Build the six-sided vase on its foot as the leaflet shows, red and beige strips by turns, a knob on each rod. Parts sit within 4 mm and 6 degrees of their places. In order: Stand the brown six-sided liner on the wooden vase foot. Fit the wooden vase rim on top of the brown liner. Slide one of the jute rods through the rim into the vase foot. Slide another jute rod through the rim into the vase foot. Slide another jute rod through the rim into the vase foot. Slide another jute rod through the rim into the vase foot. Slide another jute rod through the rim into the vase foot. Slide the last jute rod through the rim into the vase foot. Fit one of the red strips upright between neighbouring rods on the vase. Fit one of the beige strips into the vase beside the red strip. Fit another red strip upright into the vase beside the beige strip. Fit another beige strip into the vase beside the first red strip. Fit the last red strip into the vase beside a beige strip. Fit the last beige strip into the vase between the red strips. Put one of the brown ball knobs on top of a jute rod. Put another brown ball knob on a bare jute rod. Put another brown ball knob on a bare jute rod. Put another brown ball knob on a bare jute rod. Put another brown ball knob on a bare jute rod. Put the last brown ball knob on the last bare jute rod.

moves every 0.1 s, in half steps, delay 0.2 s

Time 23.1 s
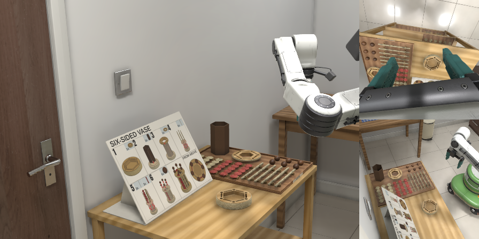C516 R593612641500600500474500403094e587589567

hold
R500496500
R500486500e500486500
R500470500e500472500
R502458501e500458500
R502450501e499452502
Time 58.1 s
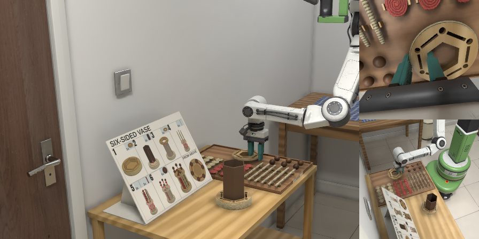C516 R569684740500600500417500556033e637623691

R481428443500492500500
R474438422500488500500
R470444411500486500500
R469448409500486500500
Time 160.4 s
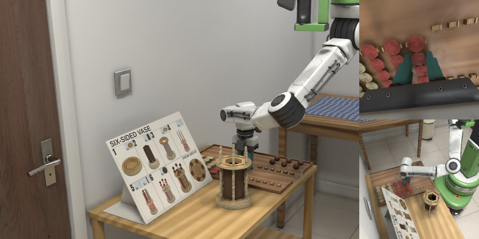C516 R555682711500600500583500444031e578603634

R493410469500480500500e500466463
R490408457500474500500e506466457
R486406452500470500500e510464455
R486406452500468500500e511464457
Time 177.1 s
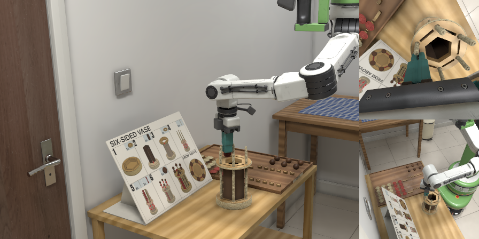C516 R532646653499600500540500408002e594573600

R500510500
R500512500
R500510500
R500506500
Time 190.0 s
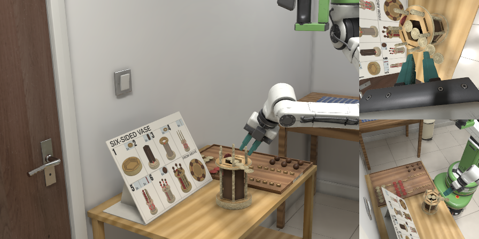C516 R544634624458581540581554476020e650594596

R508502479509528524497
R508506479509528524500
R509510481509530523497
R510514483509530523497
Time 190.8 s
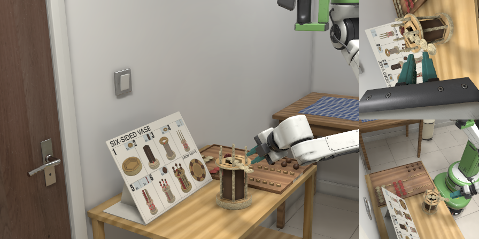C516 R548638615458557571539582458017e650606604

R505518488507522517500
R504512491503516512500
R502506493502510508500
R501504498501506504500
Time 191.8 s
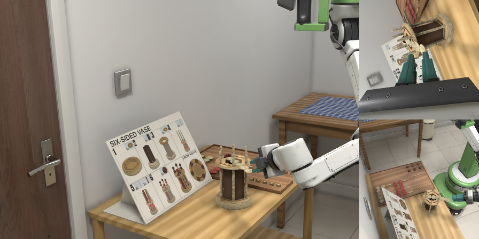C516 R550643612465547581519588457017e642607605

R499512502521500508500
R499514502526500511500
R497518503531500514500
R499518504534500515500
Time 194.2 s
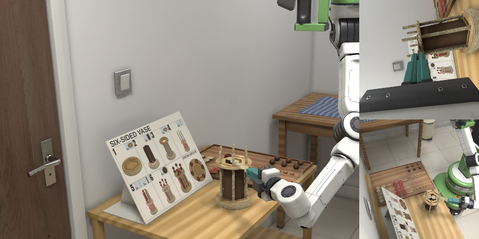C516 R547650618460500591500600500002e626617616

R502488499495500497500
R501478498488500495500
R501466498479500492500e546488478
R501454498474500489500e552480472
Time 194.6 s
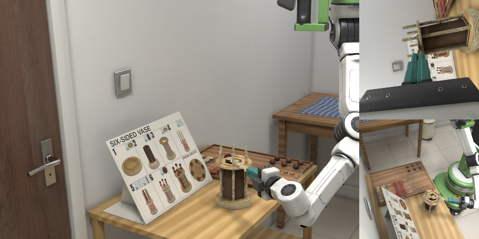C516 R547648618460503591501600497002e630616615

R502446499469500486500e550476471
R501444502466500485500e543470469
R498444507466500485500e534464465
R496444509467500487500e523458464
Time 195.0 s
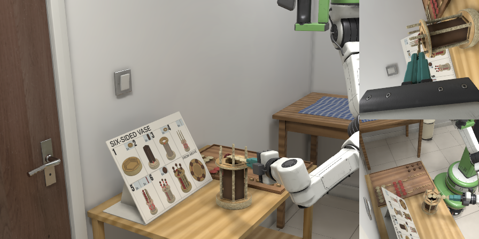C516 R547638618461525588510597477002e640611608

R495446510468502489500e512452461
R493450510466506489500
R489456513467512493500
R485462515468516497500
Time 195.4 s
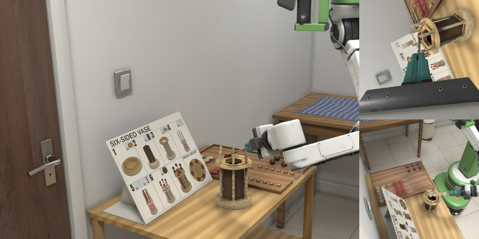C516 R546627619466550579519586453003e643601600

R485468515471520500500
R485472515473524501500
R488478516473526501500
R489480518473526501500
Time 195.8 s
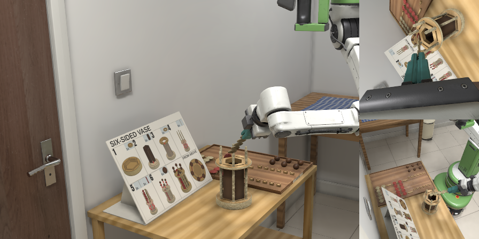C516 R543619622476568569513573433002e636590594

R489480520474526503500e463450481
R490480522474526503500
R490482524474526503500
R492482523474526503500
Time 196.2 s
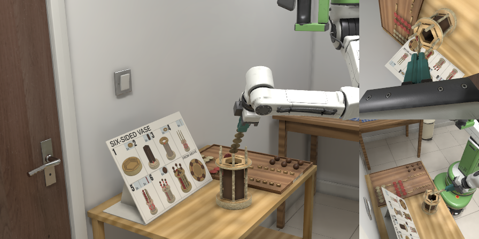C516 R540615626487581558498558418002e628580590

R493484525474526503500
R495486526474526503500
R498488528474526503500
R498488530474526503500
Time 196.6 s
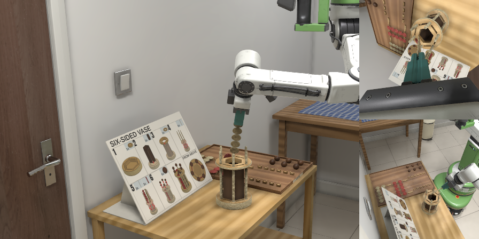C516 R538611632495590542480541411002e620571589

R499490532474526503500e461452501
R501492533473526501500e461454503
R506496536473526501500
R507502540474524503500
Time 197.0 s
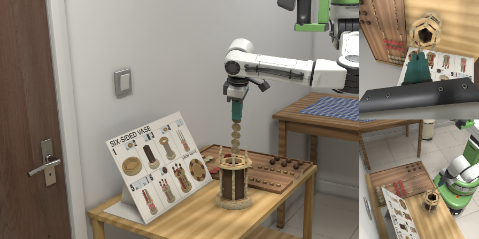C516 R538609638499597524461522410002e611562589

R510508541476522503500
R511510538480520502500
R510508528488514501500
R507504517492508500500
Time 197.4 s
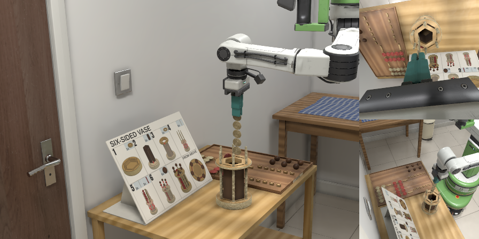C516 R540610646500600506446505416002e603557592

R502504508
R501502504498502501500
hold
hold
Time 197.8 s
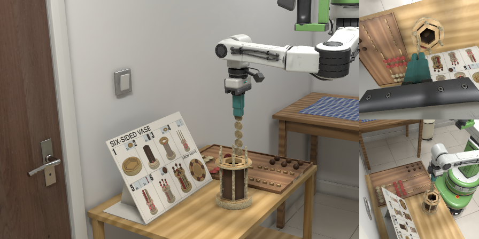C516 R541612650500600500441500419002e601556593

R501500502
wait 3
R501500502
R504500505
R507500509
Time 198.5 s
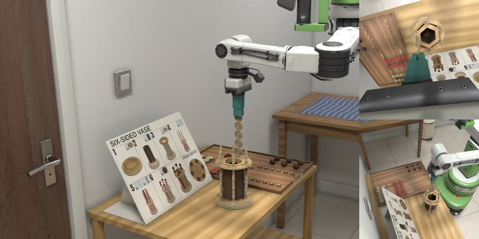C516 R541612650500600500441500419002e600556593

R507500510
R505504509
R503508503
R501510502
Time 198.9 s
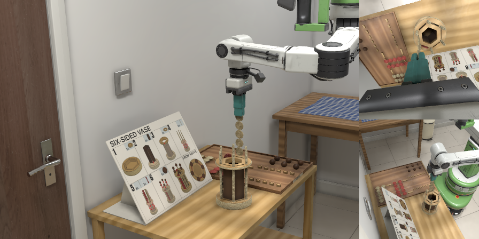C516 R542612652500600500441500419002e600557593

R500510500
R500510500
R500508500
R500504500
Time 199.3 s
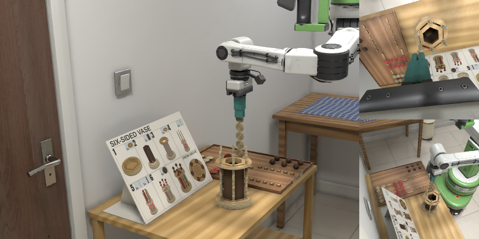C516 R542614652500600500441500419002e600558593

hold
hold
R500514500e502504499
R500532500e501512502
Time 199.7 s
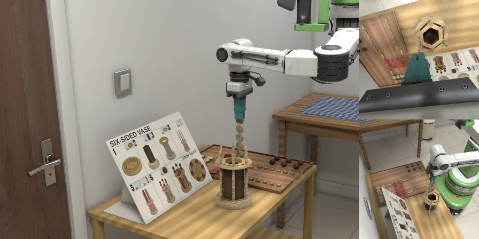C516 R542615652500600500441500419002e600559593

R500552500e504524501
R500564500
R501572502
R501576502
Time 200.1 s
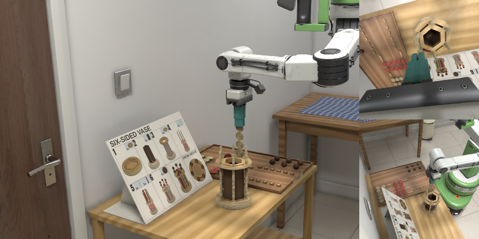C516 R542625652500600500441500419002e601564594

R500572500
R500562500
R500544500e503518503
R500528500
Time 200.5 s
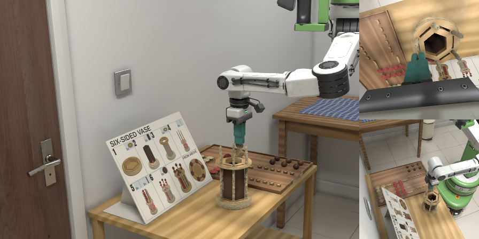C516 R542641652500600500441500419002e602573595

R500512500
hold
R500500500
hold
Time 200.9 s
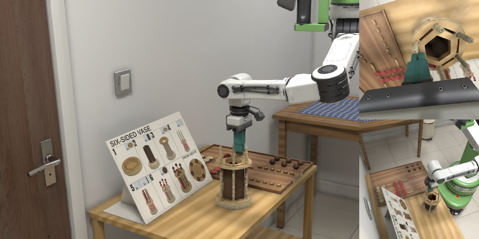C516 R542645652500600500441500419002e602574596

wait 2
R502502499
R502504499
R502506499
R500508500
R500512500
R500512500
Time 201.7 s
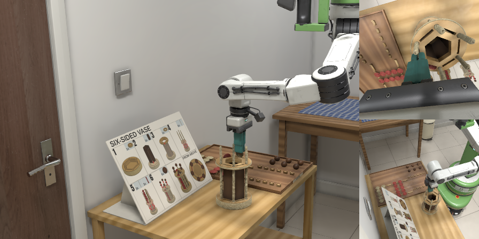C516 R542646652500600500441500419002e602575596

R500510500
R500510500
R500512500
hold
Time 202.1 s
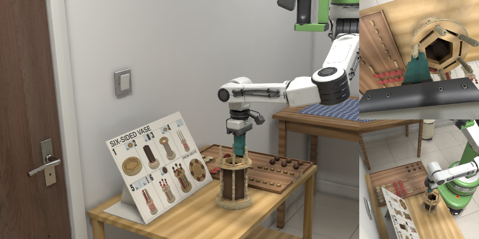C516 R542648652500600500441500419002e602576596

R502502499
hold
hold
R500500500500500500513
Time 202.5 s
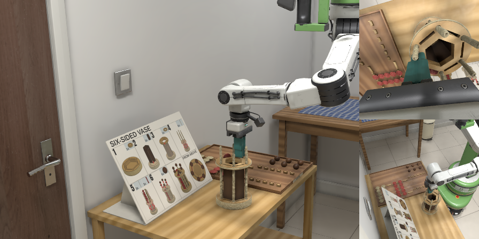C516 R542650652500600500441500419002e602577596

hold
hold
hold
hold
hold
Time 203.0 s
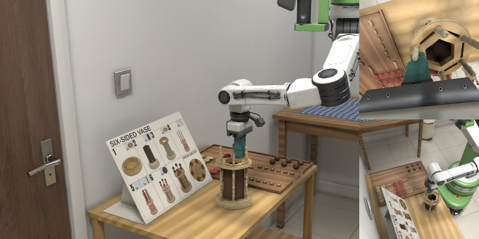C516 R542650652500600500441500419007e602577596

hold
R500486500
R500468500
R500442500
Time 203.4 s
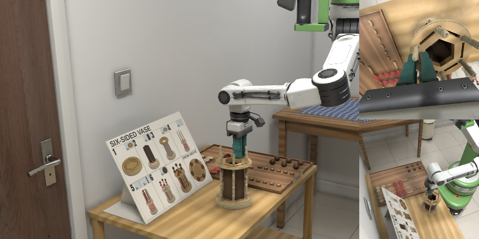C516 R542649652500600500441500419015e602576596

R501422502500500500522
R501428518500490500500e481462499
R500450542500476500500
R496476559500468500500
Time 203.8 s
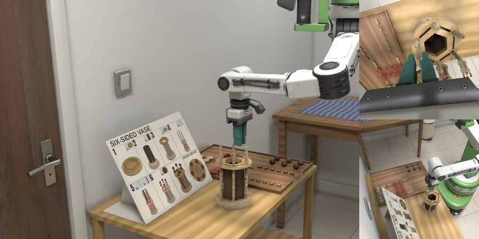C516 R542635653499600500443500418015e601569595

R495492564500464500500
R496500566502462499500
R496500566502462499500
R498506565500464500500e455516538
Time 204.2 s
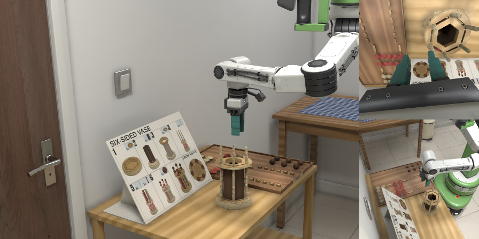C516 R542632666499600500466500406037e592571601

R499512563499464498500e457516537
R500520558500462500500
R501524556500462500500
R503530553500462500500
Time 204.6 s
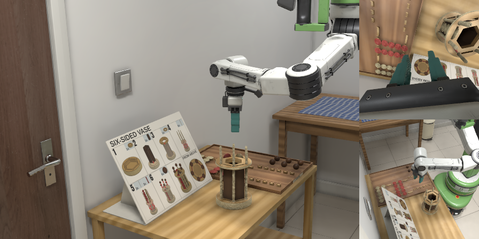C516 R541634680500600500493500400037e583576609

R504538549500462500500
R505544546500464500500
R505546546500464500500
R508546548501462502500
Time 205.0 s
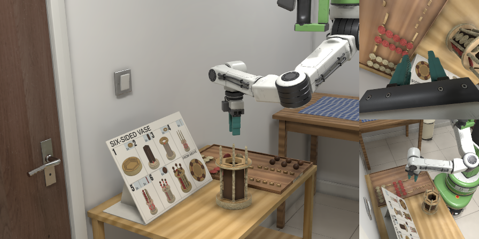C516 R542642691500600500521500402037e579584617

R508546548501462502500e494538537
R505544546502464499500e495536539
R505544546502464499500e497538540
R505546546500462500500e500542542
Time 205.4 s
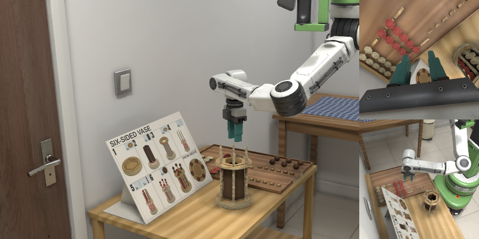C516 R543651700500600500544500410037e577591623

R507546546500462500500e500540542
R507548546501464502500
R507552546501464502500
R506560542500468500500
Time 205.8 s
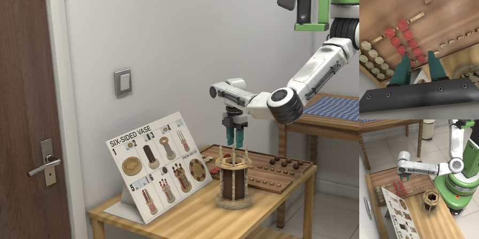C516 R544662711500600500570500428037e577601634

R504566534500474500500
R502558522500482500500
R503542510e508514512
R501522502501498502500
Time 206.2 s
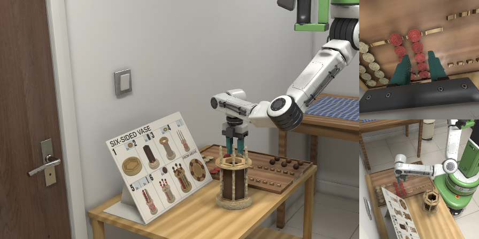C516 R545676718501600500582499443037e580610643

hold
hold
hold
R499510498
R498522499
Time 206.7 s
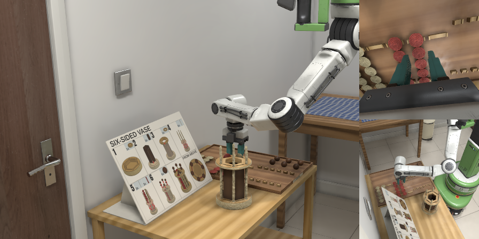C516 R545679718500600500583500444037e580610643

R498526501
R500526500
R500522500
R500516500
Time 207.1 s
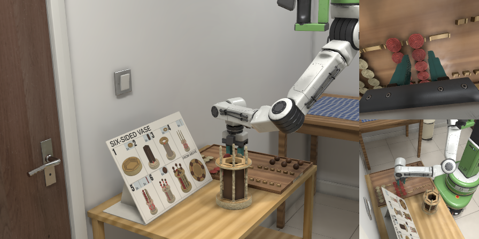C516 R545683718500600500583500444037e581612645

R501508502
hold
R500500500
R500500500500500500497
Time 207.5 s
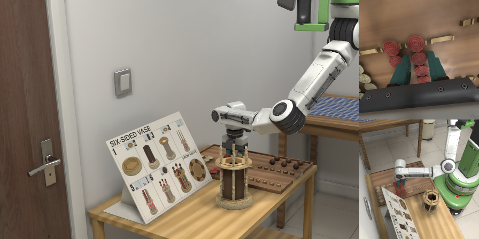C516 R545686718500600500583500444037e582613645

hold
hold
hold
R500498500500500500497
hold
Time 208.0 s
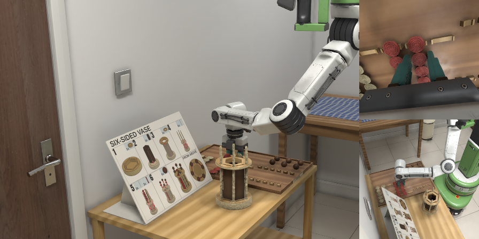C516 R545686718500600500583500444034e582613645

R500498500500500500497
hold
R500496500
R499482498
R501462496
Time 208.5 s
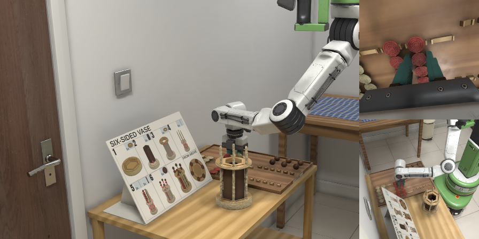C516 R545686718500600500583500444031e582613645

R499436488500494500500e488478479
R498418478500488500500e489472468
R495410462500480500500e497474459
R496408449500474500500e506476455
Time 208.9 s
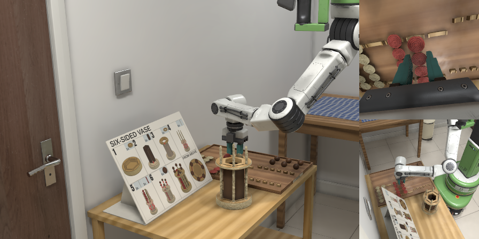C516 R544673716500600500585500448031e580609641

R494408441499470498500e510476454
R493408440499468498500e506470455
R492410438500468500500e495450447
R492414436500468500500e491430438
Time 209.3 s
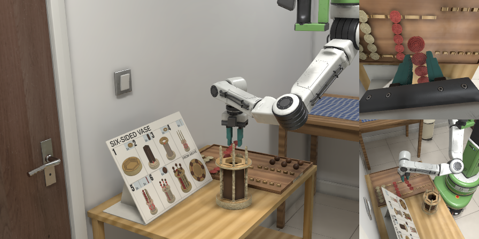C516 R543654704500600500594500467031e581603631

R493422425499466498500e500430435
R493434417499466498500e519446436
R492450407500466500500e533446432
R490466399500466500500e545454433
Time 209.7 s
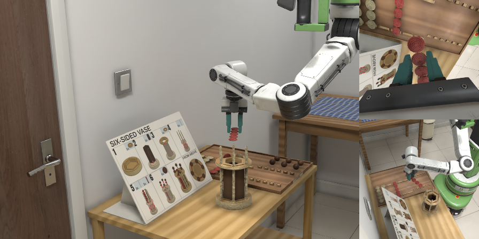C516 R542638691500600500599500488031e581592620

R490482393499466498500e556474442
R490492393499468498500e561490451
R490498393500468500500e563496457
R490500393500468500500e558496464
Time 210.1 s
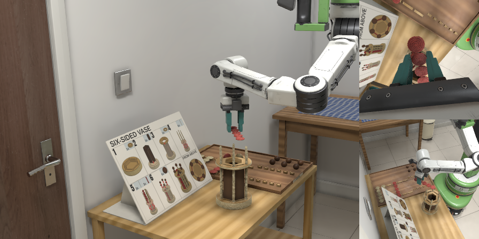C516 R539632666500600500599500516031e594583604

R493504402500472500500e549496474
R493508417498476501500e540498480
R496512443498484501500e526502488
R497512470500492500500
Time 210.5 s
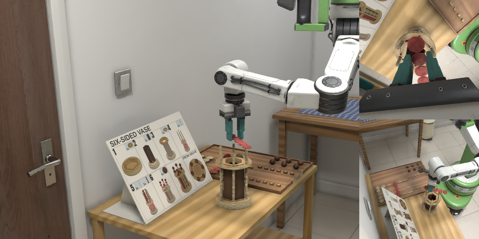C516 R538633647500600501594500535031e603583599

R498510486500496500500
hold
hold
hold
